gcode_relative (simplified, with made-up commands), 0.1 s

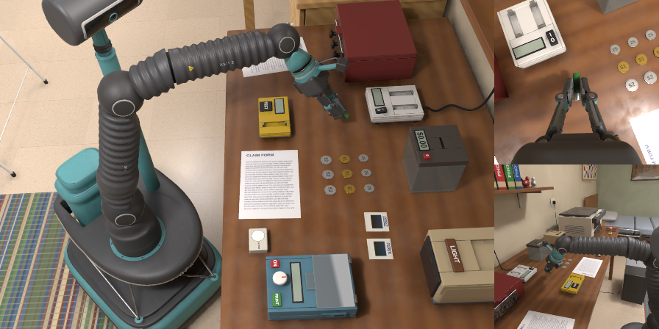R 439 476 53, 55 26 -79, 42 -91 0, 12. Camera 946 -276 971, -47 41 -78, 71 70 -7

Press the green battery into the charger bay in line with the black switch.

G91 G1 X4.7 Y5.4 Z10.4 A0.0 B0.0 C1.3 S0.0
